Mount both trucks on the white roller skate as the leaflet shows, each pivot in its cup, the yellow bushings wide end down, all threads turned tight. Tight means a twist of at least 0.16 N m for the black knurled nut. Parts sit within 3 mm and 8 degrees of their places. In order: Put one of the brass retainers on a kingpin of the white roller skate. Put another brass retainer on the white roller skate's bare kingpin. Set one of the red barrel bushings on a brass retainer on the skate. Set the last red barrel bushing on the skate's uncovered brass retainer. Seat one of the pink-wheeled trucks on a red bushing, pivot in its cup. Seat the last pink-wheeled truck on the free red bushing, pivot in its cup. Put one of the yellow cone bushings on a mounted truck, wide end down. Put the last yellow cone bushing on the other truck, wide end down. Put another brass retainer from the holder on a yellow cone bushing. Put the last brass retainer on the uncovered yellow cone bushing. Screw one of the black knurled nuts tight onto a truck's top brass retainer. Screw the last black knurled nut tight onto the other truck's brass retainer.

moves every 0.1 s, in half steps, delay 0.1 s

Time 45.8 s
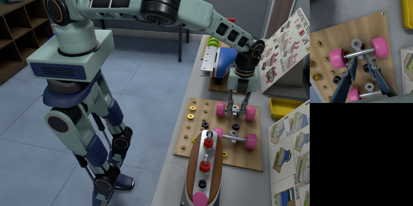C539 R573661431500600500596500473028e503546403

R500504500
hold
R500500500500500500472
hold
hold
hold
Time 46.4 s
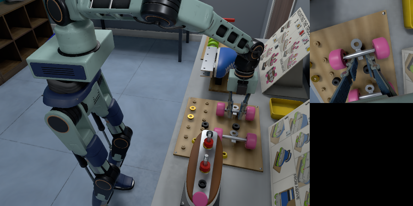C539 R573662431500600500596500473017e503546403

hold
hold
hold
hold
R500490500
R499476497
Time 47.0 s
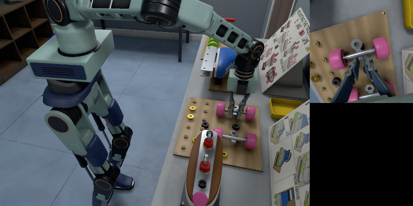C539 R573662431500600500596500473015e503546403

R495456491
R490438480
R482424463
R474416448
R470416442
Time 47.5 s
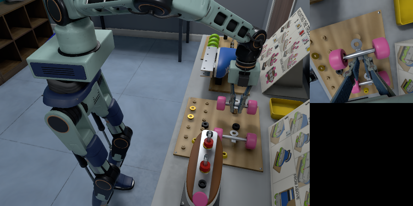C539 R570647425501600500596499473015e495534397

R468420436
R467422431
R464424427
R463430425
R462434422
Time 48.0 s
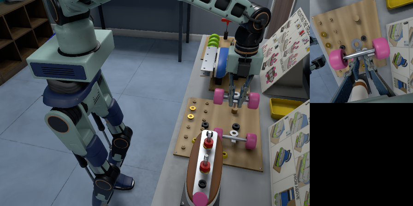C539 R562627408501600500596499473015e483523390

R461438419e441476474
R460442417e443482475
R458448416
R457452413
R456456410
